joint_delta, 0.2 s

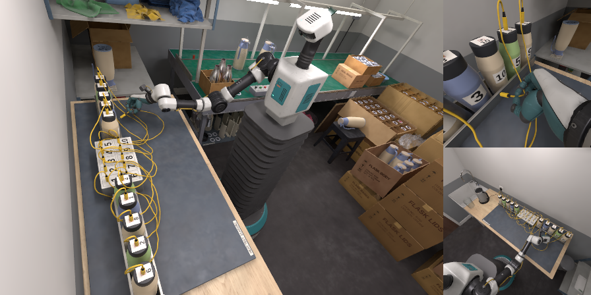R joints 36 14 64 -19 -59 93, 664 -432 90, 61 11 -79, 18 -98 0, 0, tips 17 35 107, 20 49 107, 7 45 63, -10 43 56, -22 42 51. Torso joints 427. Base. Camera 962 549 870, -54 -49 -68, -79 57 21

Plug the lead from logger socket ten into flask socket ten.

R473508557515470491500t502513493i503489492m500500500r500500500l500500500
